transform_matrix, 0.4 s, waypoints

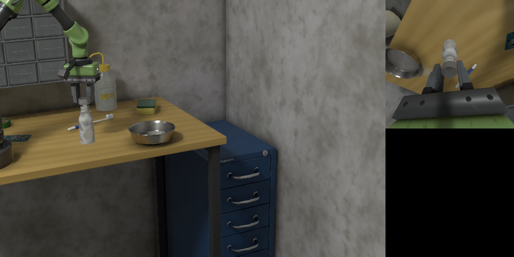R 270 -155 142, 0 0 -100, -39 92 0, 31. Camera -931 -1252 563, 81 49 -31, 51 -86 -2
matrix: -0.919 -0.394 0.002 0.270 -0.394 0.919 -0.001 -0.155 -0.002 -0.002 -1.000 0.142; gripper: 0.031

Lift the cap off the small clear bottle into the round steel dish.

matrix: -0.994 -0.003 0.112 0.323 -0.006 1.000 -0.019 -0.246 -0.112 -0.019 -0.994 0.134; gripper: 0.027
